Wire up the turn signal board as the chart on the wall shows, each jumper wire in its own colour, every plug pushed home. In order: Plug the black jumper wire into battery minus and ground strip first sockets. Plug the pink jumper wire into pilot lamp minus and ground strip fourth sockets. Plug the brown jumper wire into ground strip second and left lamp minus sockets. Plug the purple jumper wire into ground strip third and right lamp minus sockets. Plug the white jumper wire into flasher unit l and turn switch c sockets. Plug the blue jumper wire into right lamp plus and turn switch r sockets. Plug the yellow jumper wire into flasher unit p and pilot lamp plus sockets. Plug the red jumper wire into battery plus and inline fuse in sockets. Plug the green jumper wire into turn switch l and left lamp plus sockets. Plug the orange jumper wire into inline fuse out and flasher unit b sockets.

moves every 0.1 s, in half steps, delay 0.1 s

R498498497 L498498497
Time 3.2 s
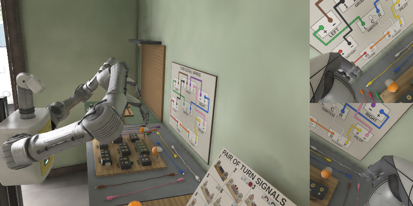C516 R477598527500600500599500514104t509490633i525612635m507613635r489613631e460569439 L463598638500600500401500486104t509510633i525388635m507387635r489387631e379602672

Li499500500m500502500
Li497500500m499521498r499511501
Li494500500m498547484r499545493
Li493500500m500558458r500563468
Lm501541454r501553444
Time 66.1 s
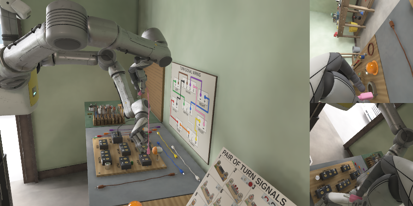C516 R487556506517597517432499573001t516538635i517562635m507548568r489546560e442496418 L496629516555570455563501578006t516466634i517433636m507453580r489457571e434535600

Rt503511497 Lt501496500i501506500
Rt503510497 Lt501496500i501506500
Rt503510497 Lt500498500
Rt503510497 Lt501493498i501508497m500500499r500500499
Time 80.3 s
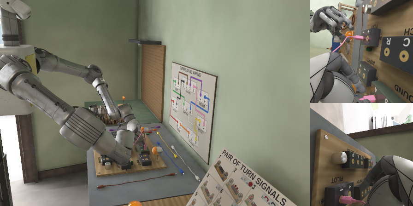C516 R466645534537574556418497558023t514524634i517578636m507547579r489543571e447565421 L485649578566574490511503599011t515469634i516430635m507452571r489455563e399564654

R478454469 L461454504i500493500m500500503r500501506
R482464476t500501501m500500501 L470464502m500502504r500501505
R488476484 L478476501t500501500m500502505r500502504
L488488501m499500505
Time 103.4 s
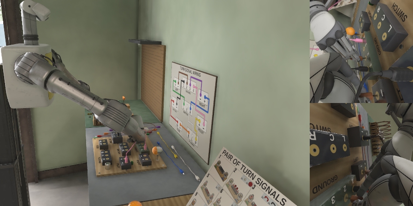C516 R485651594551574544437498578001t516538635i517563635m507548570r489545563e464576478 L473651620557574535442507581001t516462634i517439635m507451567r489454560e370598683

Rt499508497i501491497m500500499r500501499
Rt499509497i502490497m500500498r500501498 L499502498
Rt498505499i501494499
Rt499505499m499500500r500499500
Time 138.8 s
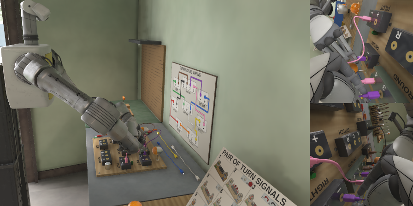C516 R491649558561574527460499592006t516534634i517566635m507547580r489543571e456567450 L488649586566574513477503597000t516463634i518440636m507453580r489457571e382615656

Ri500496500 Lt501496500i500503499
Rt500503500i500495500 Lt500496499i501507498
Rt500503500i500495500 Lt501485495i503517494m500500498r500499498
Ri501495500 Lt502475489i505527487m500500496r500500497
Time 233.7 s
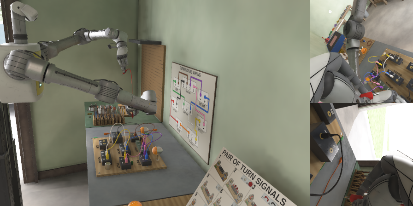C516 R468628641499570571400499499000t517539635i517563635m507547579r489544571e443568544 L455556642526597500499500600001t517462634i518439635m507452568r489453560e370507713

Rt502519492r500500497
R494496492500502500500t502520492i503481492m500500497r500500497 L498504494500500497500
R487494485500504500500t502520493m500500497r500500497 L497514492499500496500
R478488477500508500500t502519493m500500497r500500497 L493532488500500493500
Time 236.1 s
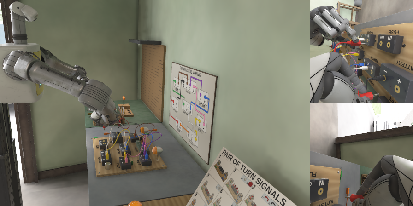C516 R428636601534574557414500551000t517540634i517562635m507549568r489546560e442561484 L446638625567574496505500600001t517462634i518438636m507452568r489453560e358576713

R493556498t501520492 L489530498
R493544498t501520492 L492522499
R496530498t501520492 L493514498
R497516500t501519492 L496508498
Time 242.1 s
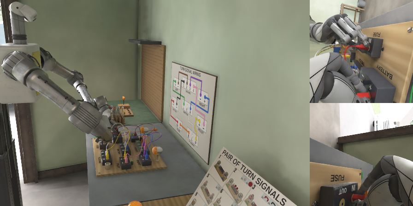C516 R427655601534574558414498552002t516538634i517564636m507548568r489546560e434580484 L443652626567574492505506600002t517462633i517437636m507452568r489453561e353583711

R491482487t500499500i500501500 L487482499t500502500i500499499
R486468478t499494500i499504500m500500502r500499502 L474468499t499506500i499495499m500501502r500501502
R482458471t499491500i499509500r500499505 L464458502t499509501i499490500m500499504r500502505
R480452465t498489500i499512500m500499507r500499506 L459452505t498511500i499487500m500500505r500501506
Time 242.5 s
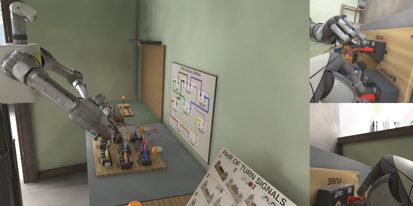C516 R425650597534574558415499552009t516533634i517569635m507548569r489545562e436574480 L439646627567574492505506600010t516468634i517431635m507452570r489455563e349581714

R480452465t499492500i500508500m500499504r500499506 L461452504t499507500i500492500m500500504r500501506
R482460471m500499507r500499506 L467460502m500503506r500501505
R486470481m500500506 L476470501m500501506r500501504
R492484489t500499500m500500506 L486482501t500501501m500500505
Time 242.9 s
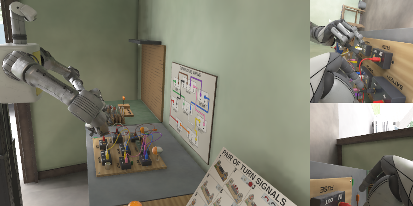C516 R421641591534574558415499552020t514525634i517577635m507547577r489544570e437566475 L432638628567574492505506600020t514475634i517423635m507454577r489456570e344577717

R496492495m500500502r500500501
Rm500500501
hold
hold
hold
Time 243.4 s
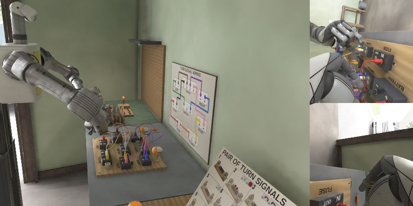C516 R421640591534574558414499552021t514525634i517577635m507547580r489544571e437565475 L431637628567574492505506600021t514475634i517423635m507453580r489456571e344576718

R499494498500502500500 L496492498501500504500
R500488500500506500500 L496484498500498510500
R500478500502510499500 L497470500500496517500
R498470501502512499500 L496460501501496522500
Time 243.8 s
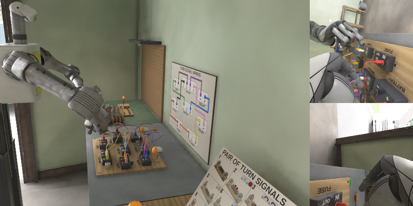C516 R422638591536574557417499555021t514525634i517577635m507547580r489544571e438561475 L431635628562578493503506600021t514475634i517423635m507453580r489456571e347572719

R500460503500516500500 L496448501501496529500
R501456504500520500500 L494442502502494536500
R506454505502524499500 L491444504501494539500
R515456507502526499500 L486456505501494539500t500497500
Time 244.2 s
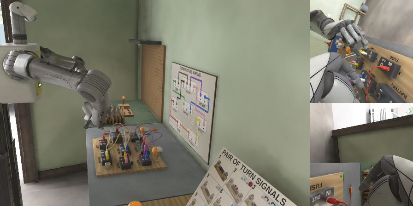C516 R423630592544573552425498566021t514525634i517577635m507547580r489544571e446544484 L429624629543590496498505600021t514475634i517423635m507453580r489456571e357553721

R528460507500528497500 L481474504500492540500t501494500i499503501
R540464510500530497500e515442541 L476494508501492542500t501494500e537446490
R553470515500534497500 L471514511500492540500t501495500i500504500
R563472518500536497500 L465528513498494538500t501495500i500506500
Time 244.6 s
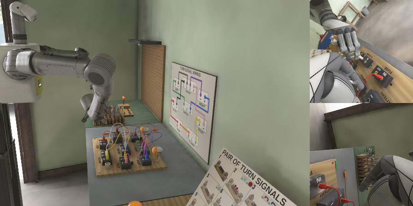C516 R432622593555573541441499581021t514525634i517577635m507547580r489544571e449531492 L424623631516599497491504600014t515469634i516426636m507453580r489456571e364541720

R566476519500536497500 L463540514497492540500t501496500i501507500
R564476520500534497500e507470537 L465544513497492540500t501496500i500506500
R557476517499532496500 L470548510497492540500t501496500i501507500
R552476517499528496500 L477550509497492540500t501496500i501506500
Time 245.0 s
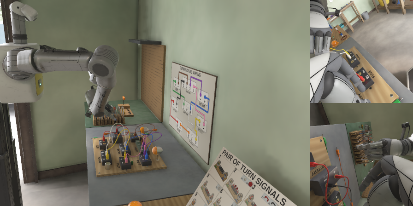C516 R446618597564572526463500593021t514525634i517577635m507547580r489544571e450525500 L416632634488599495485503599005t516464634i517434636m507453580r489456571e367543718

R541478512500524497500 L485554506497492540500t501496500i501506500
R532480509500520497500 L491558504496492538500t501496500i501507500
R523480508500516497500 L496560501494492536500t501496500i500506500
R519482506502514499500 L500560500494492536500t501496500i501506499
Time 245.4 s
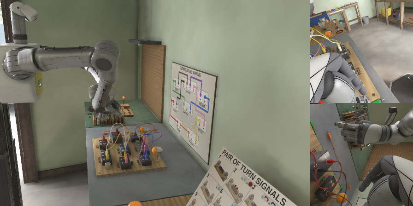C516 R454614599568571516477500597021t514525634i517577635m507547580r489544571e451521504 L413644635462592490478502598000t517459634i518441636m507453580r489456571e373554713

R516484505502512499500 L500552500494494532500t501496500i500504499e531556465
R512486503499510498500 L500544500496494525500t500499499i500503499
R507488502499506498500 L500530500497496517500t500492497i501510497m500500499r500500499
R503492500502504499500 L497520500498496511500t500496498i501506498m500500496r500500497
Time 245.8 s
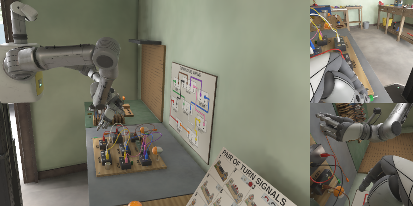C516 R457611600570571511484501599021t514525634i517577635m507547580r489544571e451518506 L413653635445582485474501597000t517457634i518445636m507453580r489456571e377563707

L497508500499498506500t500496499
L499502498m500500497r500500497
R499498498 Lm500500498r500499497
Lm500500498
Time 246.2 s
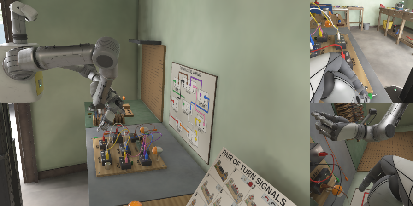C516 R458611600570571511485500599021t514525634i517577635m507547580r489544571e451519506 L412655635443581484473501596000t517458634i518445635m507453575r489456567e377565707

L498500497
L495506489i501504499
L491512482t501497499
L487520472503502500500
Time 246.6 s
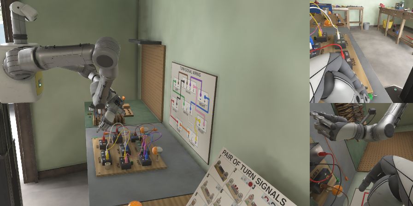C516 R458611600570571511485500599021t514525634i517577635m507547580r489544571e451519506 L412656633443581484473500596000t517457634i518445636m507453574r489455565e378566706

L486526468
L488526474
L492522489
L494514502
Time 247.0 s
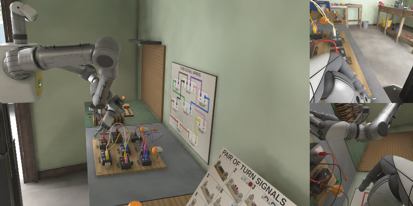C516 R458611600570571511485500599021t514525634i517577635m507547580r489544571e451519506 L410661629443581485474499597000t517458634i518445635m507453574r489455565e379570703

L494508512
L491502524e495496506
L487500537
L486500542i500503499
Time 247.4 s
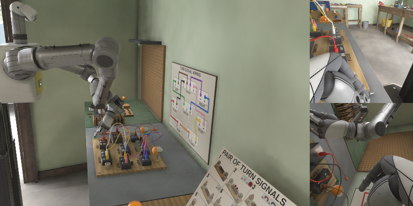C516 R458611600570571511485500599021t514525634i517577635m507547580r489544571e451519506 L408662633443581485474499597000t517458634i519445635m507453574r489455565e377569705

L486500542
L489494535
L493488528
L514480519499500506500t500500499i500498500m500500501r500501501
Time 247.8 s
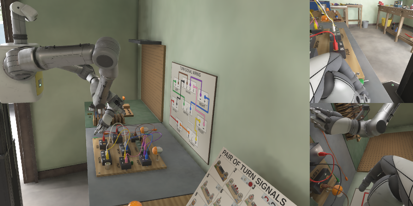C516 R458611600570571511485500599021t514525634i517577635m507547580r489544571e451519506 L406662641443581485474500597000t517458634i518446635m507453574r489455565e373568708

L536474516495500511500t499507499i499490501m500500504r500501504
L549478513495500514500t498511500i498482502m500500506r500501505e539506469
L545486511497498512500i498483501r500501505e544510465
L529492506499498508500t499505500i499489499
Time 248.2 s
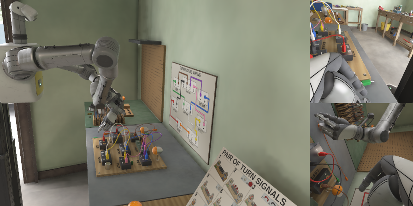C516 R458611600570571511485500599021t514525634i517577635m507547580r489544571e451519506 L415658644437575482473500596008t516468634i517433638m507453579r489457570e379569704

L508496501500500503500t500501500r500500501
hold
hold
R510500500e500492507 L494496492500500497500
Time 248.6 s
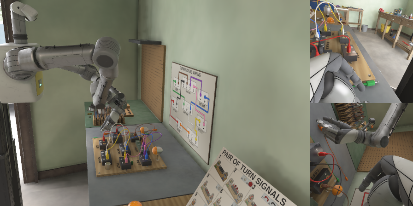C516 R457610600570571511485500599021t514525634i517577635m507547580r489544571e451519506 L416657645436575482473500596011t515469634i517430636m507453580r489457571e380569703

R526502505e501496504 L492494486501500494500t500499500i499501500
R544502510 L488492477503500490500t501495500i500504500
R558502512500498500500 L485490469505500486500
R565500511 L482486466504500485500i501505500
